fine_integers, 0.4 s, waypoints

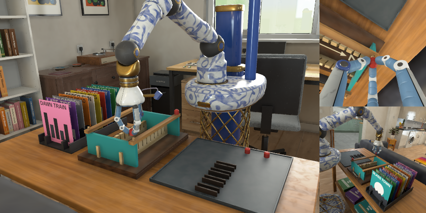R 627 -38 160, 0 0 -100, 100 1 0, 14, tips 0 -14 146, 13 7 146, -14 8 146. Base. Camera 1284 512 502, -79 -53 -30, -54 84 -4
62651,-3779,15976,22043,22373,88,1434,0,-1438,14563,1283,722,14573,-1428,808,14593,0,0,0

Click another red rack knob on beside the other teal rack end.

62542,-3612,14576,22028,22349,84,0,0,-371,14053,-160,-89,13704,70,-9,13779,25,29,3
